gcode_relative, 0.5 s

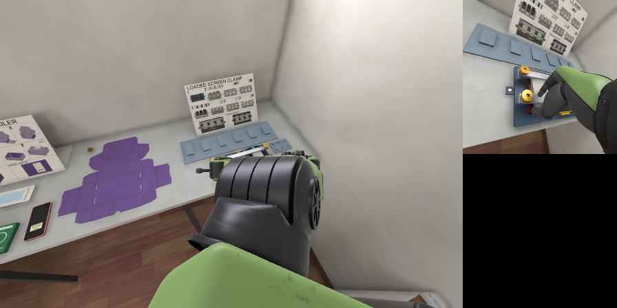R 278 -470 70, 0 -1 -100, 18 -98 1, 16, tips 15 25 124, 15 67 125, 6 43 74, -10 40 66. Base. Head -68 53. Camera 72 -69 803, 23 -56 -79, -93 -37 0

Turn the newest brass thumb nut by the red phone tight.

G91 G1 X45.5 Y5.5 Z0.2 A1.2 B-0.1 C0.1 S16.3
M100 (thumb) 1.1 0.5 -0.1
M100 (index) -1.1 2.7 0.1
